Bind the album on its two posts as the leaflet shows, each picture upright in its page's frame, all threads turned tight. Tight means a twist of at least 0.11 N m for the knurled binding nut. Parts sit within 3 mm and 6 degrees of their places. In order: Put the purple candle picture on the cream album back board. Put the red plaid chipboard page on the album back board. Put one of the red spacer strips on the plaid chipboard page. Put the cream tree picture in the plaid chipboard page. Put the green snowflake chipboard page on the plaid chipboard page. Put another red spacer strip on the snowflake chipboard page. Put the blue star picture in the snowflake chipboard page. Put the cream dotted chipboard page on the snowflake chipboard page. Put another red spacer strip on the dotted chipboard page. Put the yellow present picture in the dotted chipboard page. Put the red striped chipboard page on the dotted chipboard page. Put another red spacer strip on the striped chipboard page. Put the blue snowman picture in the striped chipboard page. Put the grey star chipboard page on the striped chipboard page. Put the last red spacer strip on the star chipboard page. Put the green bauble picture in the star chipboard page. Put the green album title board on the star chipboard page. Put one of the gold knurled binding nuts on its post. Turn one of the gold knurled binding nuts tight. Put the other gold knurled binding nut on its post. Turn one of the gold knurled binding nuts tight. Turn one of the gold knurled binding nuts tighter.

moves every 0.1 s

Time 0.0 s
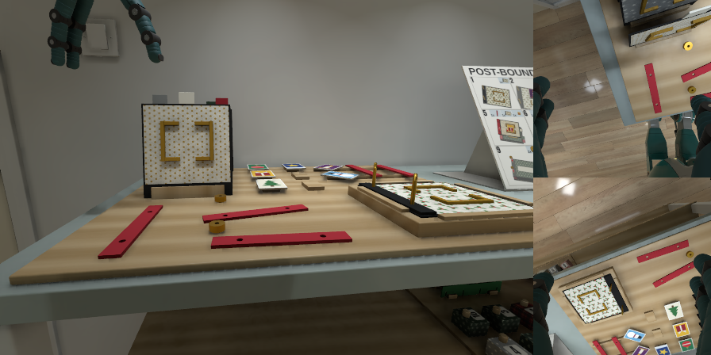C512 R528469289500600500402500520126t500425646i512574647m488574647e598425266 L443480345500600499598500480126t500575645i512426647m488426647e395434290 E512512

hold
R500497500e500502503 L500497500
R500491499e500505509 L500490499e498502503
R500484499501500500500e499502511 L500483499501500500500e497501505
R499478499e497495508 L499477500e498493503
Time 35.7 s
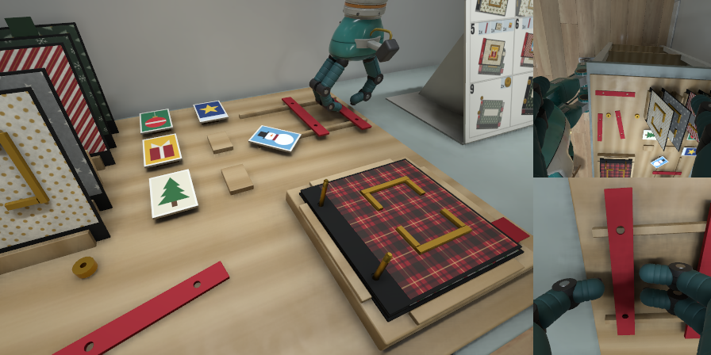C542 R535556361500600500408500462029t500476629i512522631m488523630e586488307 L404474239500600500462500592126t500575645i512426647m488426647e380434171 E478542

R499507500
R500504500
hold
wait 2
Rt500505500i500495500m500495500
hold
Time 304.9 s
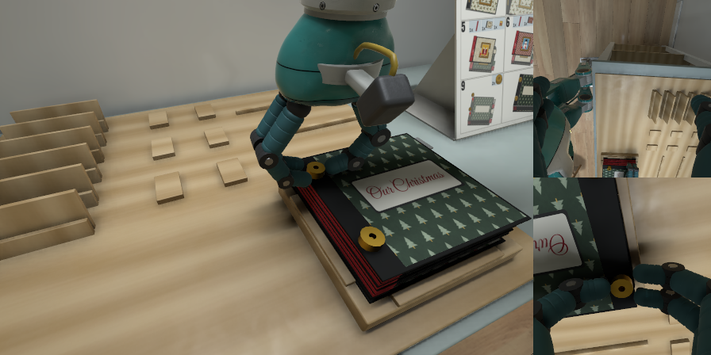C542 R514544300500600500406500467019t500482629i512517631m488517630e588483308 L405473238500600500461500592126t500575645i512426647m488426647e381434170 E478542

R501500500500443500500
R500500500501443500500
R500500501501443500500
R500500501500443500500
R500500500500443499500
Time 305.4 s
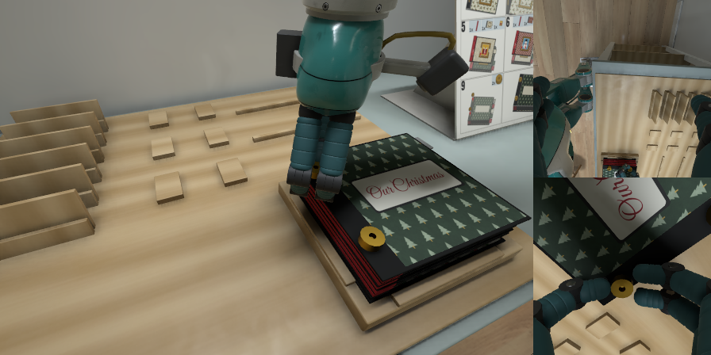C542 R514544300500600500484500401019t500482629i512517631m488517630e588478309 L405473238500600500461500592126t500575645i512426647m488426647e381434170 E478542

R499500500500443499500
R499500500500443500500
R499500501500443500500
R500500500500443500500
R499500500500443500500
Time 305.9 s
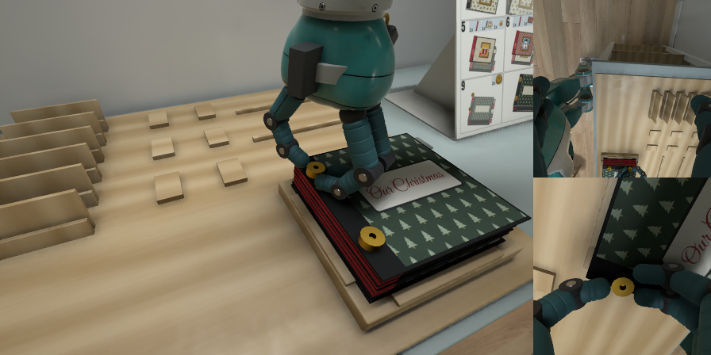C542 R513544300500600500579500439019t500482629i512517631m488517630e587475310 L405473238500600500461500592126t500575645i512426647m488426647e381434170 E478542

R500501500501443500500
R500501500500447500500
R500500500500466500500
hold
hold
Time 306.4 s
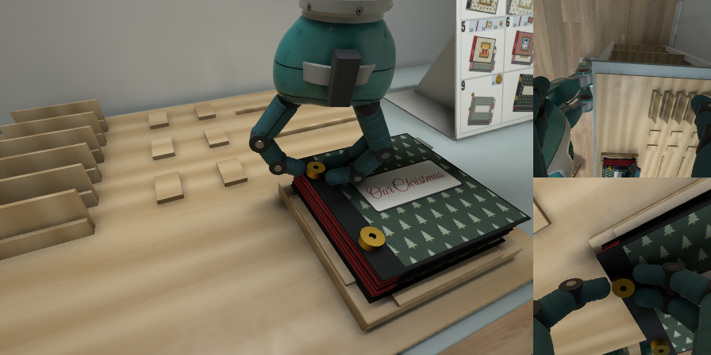C542 R513545300500600500600500496019t500482629i512517631m488517630e586473311 L405473238500600500461500592126t500575645i512426647m488426647e381434170 E478542

hold
Rt500506500i500495500m500495500
hold
Rt500505500i500495500m500495500
R500500500500501500500t500499500m500495500
Rt500502498i500498499m500498499
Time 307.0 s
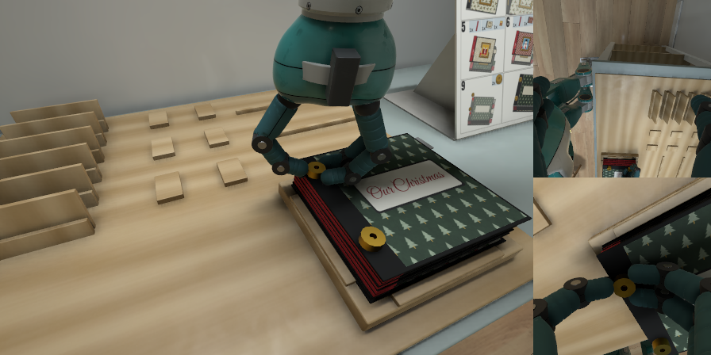C542 R513544300500600500600500495012t500484630i512513631m488513631e586473311 L405473238500600500461500592126t500575645i512426647m488426647e381434170 E478542

R500500500500501500500t500505496i500496497m500497497
R500500500500503500500t500508495i500494496m500495496
R500500500500507500500
R500499500500514500500t500508496m500495498e500498500
R501499500500523500500
